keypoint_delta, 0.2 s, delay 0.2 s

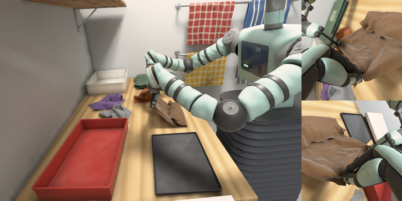R -8 371 876, -23 97 -8, 27 -2 -96, 0, tips 11 36 104, 19 42 106, 3 36 104. L -7 367 726, -24 97 2, -10 0 -100, 0, tips 13 -33 105, 18 -42 105, 4 -40 106. Base. Camera 1258, -2 43 90, 100 5 0

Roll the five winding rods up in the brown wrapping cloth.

R500499500t504526486i496480489m501494496 L500500500t503470485i498519490m500509494 B500500500
